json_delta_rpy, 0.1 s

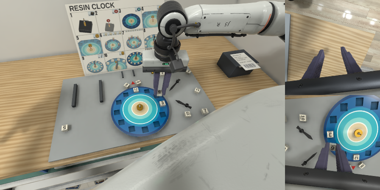R 379 -269 78, 1 -1 -100, 52 86 0, 19. L 505 316 127, 1 0 -100, -5 100 0, 50. Base. Head -32 52. Camera 134 -40 476, 52 -33 -79, -53 -85 0

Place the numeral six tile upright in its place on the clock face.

{"right": {"position": {"x": -15.5, "y": 21.4, "z": -0.3}, "rotation": {"roll": 0.1, "pitch": 0.2, "yaw": 2.0}, "grip": 0.07}}
